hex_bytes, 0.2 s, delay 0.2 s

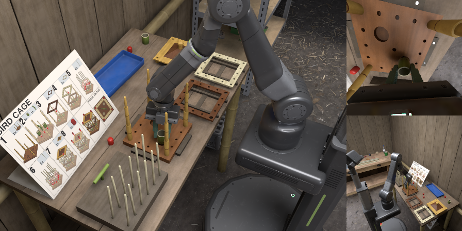R -36 1059 854, -6 97 -24, 98 1 -21, 32. Base. Camera 1081, 0 75 67, 100 0 0

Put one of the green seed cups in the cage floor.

819800856800800800FF8800800800
